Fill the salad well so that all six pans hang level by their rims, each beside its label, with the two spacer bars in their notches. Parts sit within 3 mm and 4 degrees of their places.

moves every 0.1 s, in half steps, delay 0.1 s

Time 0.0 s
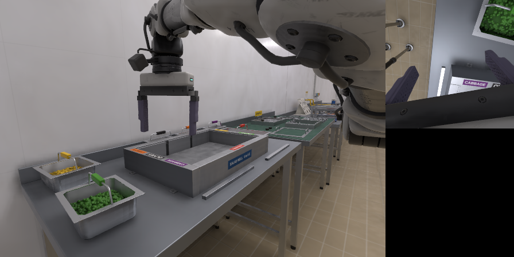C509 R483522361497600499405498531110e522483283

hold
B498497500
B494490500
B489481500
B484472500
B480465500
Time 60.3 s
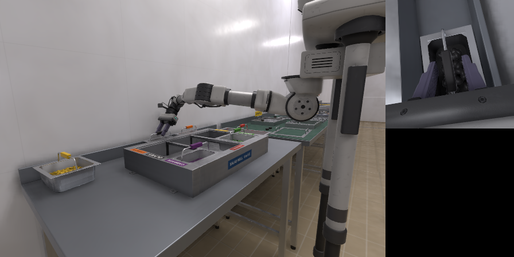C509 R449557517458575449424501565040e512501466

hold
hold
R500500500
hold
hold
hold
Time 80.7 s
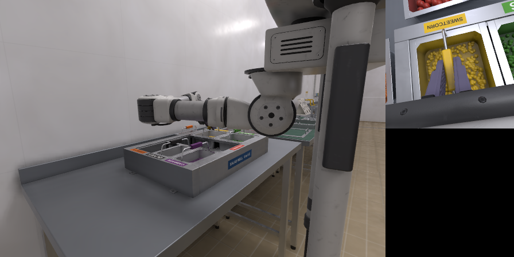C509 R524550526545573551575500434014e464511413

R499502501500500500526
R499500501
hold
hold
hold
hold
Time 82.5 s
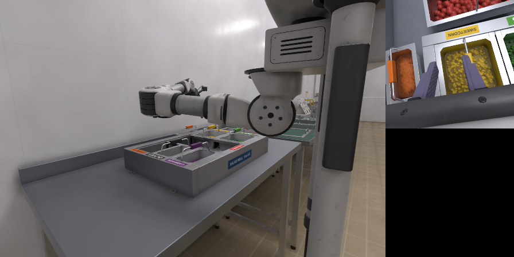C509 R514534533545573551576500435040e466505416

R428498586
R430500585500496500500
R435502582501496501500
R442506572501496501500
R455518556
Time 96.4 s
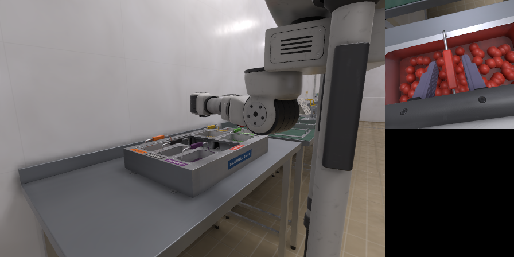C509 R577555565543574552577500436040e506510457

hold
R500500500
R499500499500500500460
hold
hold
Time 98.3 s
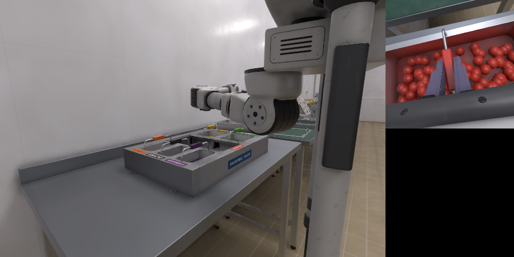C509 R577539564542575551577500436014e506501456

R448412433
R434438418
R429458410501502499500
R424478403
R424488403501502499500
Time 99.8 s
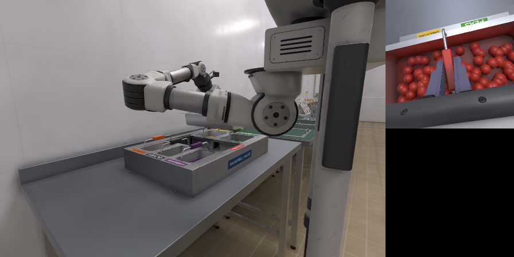C509 R524518497544574550575500434014e458500388

R436508419
R448522433
R465538456
R478546474501500499500
R490538487
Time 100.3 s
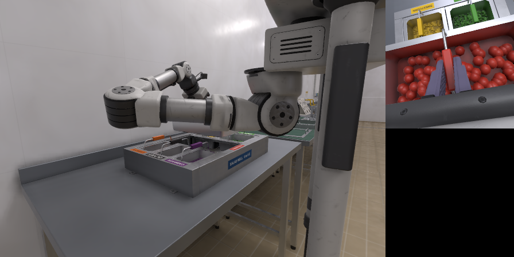C509 R511523481544574551575500434014e456508371

R496526493
hold
R500500497
hold
hold
R499506499501500499500
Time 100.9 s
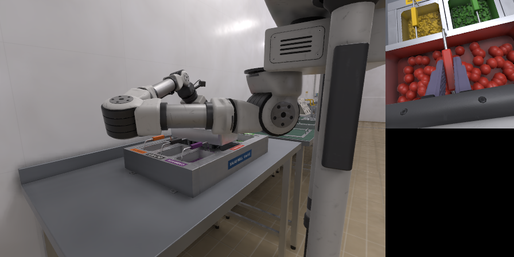C509 R510530480544574551575500434014e457512368

R500520500
R501538499500500497500
R503546497
R501552496
R500548497500500497500
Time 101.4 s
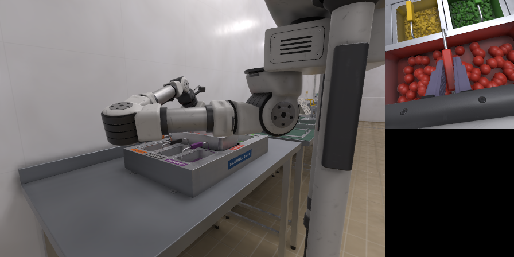C509 R511538480545573551575500434014e457518366

R500538497
R500526497
R500516497
R500510497499500499500
R497504500
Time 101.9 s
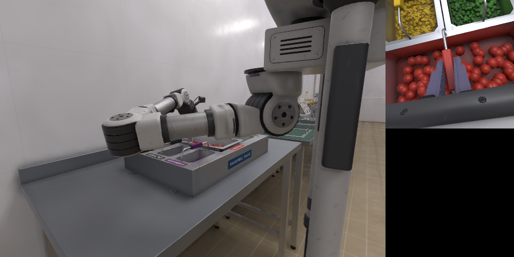C509 R511547480546573551575499434014e457522365

R494500503
R493496504
R493496504
R494498503503500500500
R494502503504500501500
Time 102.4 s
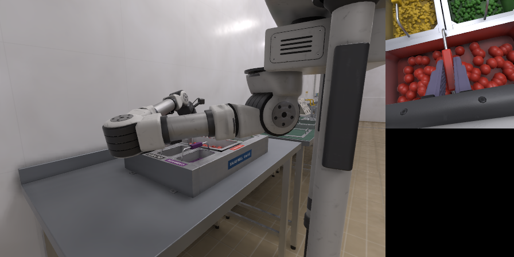C509 R510549480547573550575498434014e457523366

R494502497504500501500
R493500493506500500500
R491500492
R493500493500500500500
R497502497499500501500
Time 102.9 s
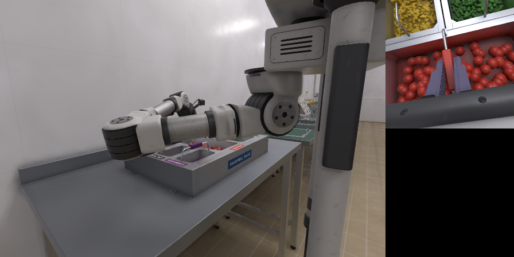C509 R510549479546572552575500434014e458524364

R501504501499500501500
hold
hold
R501504501499500501526
R501502501
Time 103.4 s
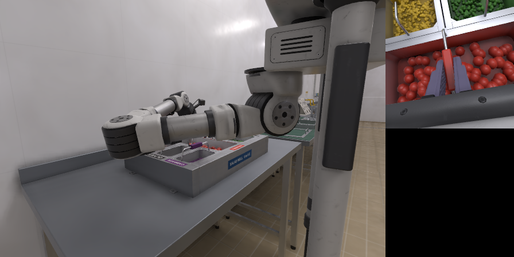C509 R510550479545573551575500434014e458523365

hold
hold
hold
hold
hold
hold
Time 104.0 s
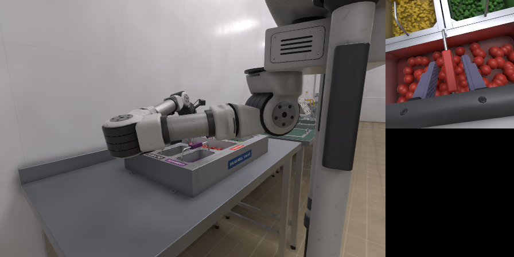C509 R510550480545574551575500434040e457523365

R496484496
R494466492
R493440485
R494420480
R498404479
R504398479
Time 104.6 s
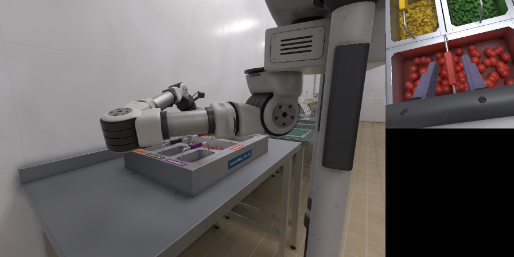C509 R509537476545574551575500434040e457515363

R509400479
R509408479
R508424483
R507438487
R505458491
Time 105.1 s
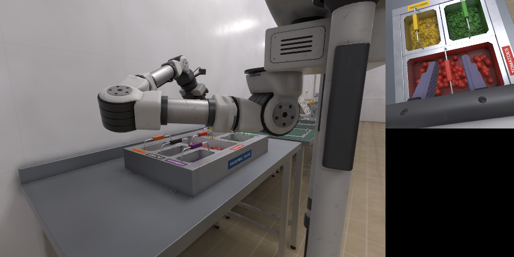C509 R510516472544574551575501434040e457506363

R504474496
hold
R500496500
hold
hold
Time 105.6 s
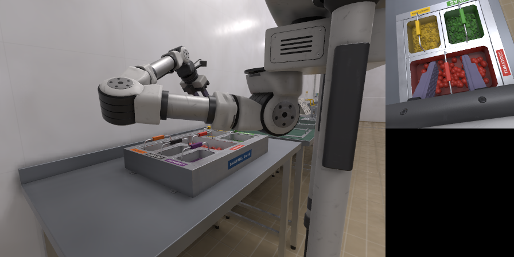C509 R511510471545574551575500434040e458503363

hold
hold
hold
hold
hold
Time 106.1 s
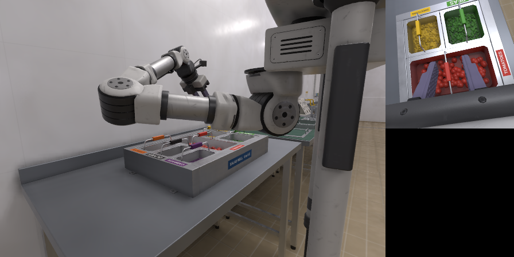C509 R511510471545574551575500434040e458503363

hold
hold
hold
hold
hold
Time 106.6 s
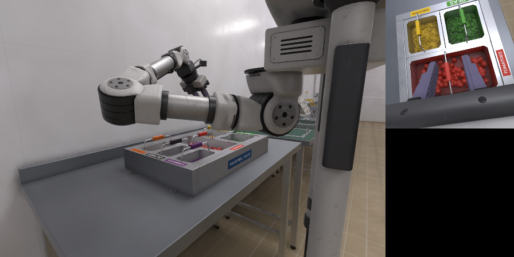C509 R511510471545574551575500434040e458503363

done
